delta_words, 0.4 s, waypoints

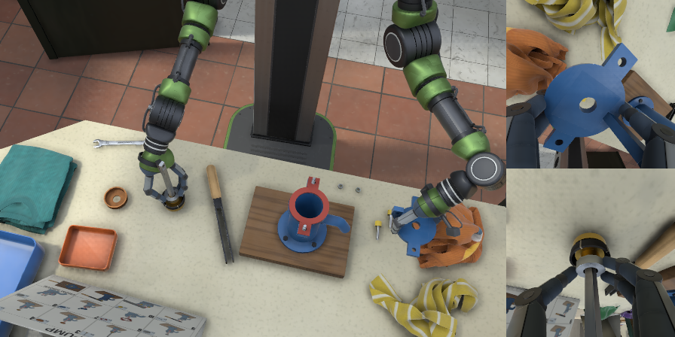R -212 1220 555, 24 88 -41, 86 0 51, 33, tips 0 -27 145, 12 24 146, -12 21 146. L 389 1117 424, -19 98 -9, -92 -20 -32, 66, tips 0 43 143, 12 -41 145, -12 -39 145. Camera 1277, 1 89 46, 100 -1 0

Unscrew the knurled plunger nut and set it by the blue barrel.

R left 1 up 1 away 2 cw 9 open 3t500498500i500502500m500503500 L left 1 up 2 tipaway 0 close 15t500471493i500521498m500515498
